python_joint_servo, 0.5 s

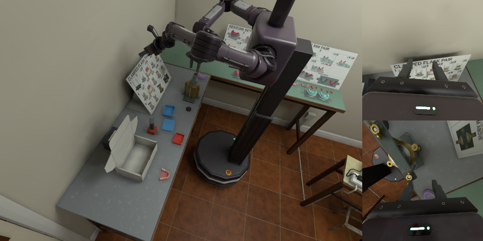R joints 92 38 -109 110 -73 -5 -84, 423 -141 182, 1 0 -100, 91 -42 1, 49. L joints 119 33 -124 97 -37 -17 -41, 684 107 387, 75 -17 -64, -22 -97 0, 52. Torso joints 849. Base. Camera 233 1018 1039, 12 -61 -78, -95 -30 8
right.servo_j([1.612, 0.667, -1.902, 1.921, -1.266, -0.087, -1.471])
right.gripper.move(0.049)
left.servo_j([2.076, 0.577, -2.160, 1.695, -0.654, -0.296, -0.712])
left.gripper.move(0.052)
torso.move(0.849)
base.move(0.000, 0.000, 0.000)

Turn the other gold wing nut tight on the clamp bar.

right.servo_j([1.588, 0.535, -1.870, 1.842, -1.281, -0.070, -1.395])
right.gripper.move(0.050)
left.servo_j([2.075, 0.574, -2.161, 1.691, -0.654, -0.294, -0.713])
